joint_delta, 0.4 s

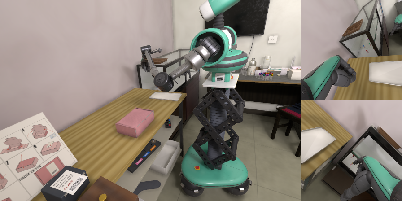R joints -34 39 20 136 37 -58 10, 353 -315 113, 10 2 -100, 99 13 10, 71, tips 15 -12 123, 15 105 124, 6 43 74, -10 40 66, -22 39 60. L joints 49 30 -33 104 60 -79 -5, 520 65 279, 7 -10 -99, -64 76 -13, 0, tips 15 -41 124, 21 -51 126, 4 -49 125, -12 -51 121, -28 -90 109. Torso joints 332. Base. Camera -170 1082 563, 52 -75 -41, -84 -53 -10

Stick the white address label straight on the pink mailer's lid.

R498499500503498499501499t500500500i500500501m500500500r500500500l500500500 L498502501503501500500500t501497499i500503499m500500500r500500500l501500500 B499589594
